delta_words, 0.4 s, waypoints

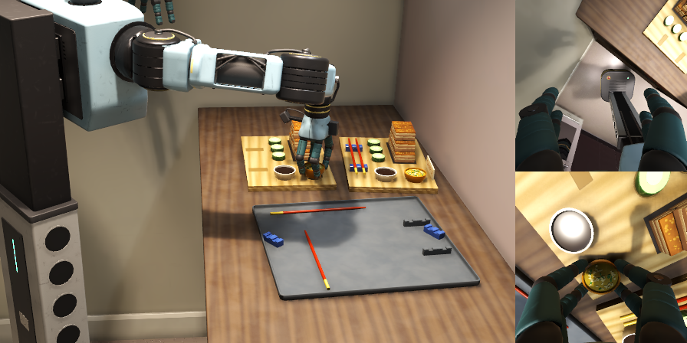R 147 749 1623, 0 100 0, 44 0 90, 34, tips 19 -25 131, 19 25 131, -19 25 131, -19 -25 131. L -265 454 1900, 0 100 0, 65 0 -76, 112, tips 19 66 131, 19 -66 131, -19 -66 131, -19 66 131. Base. Camera 789, 1 43 90, 100 -2 0

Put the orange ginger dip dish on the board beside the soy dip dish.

R down 6 close 14t500500500i500499499m500499500r500501500 L right 0 B500500500
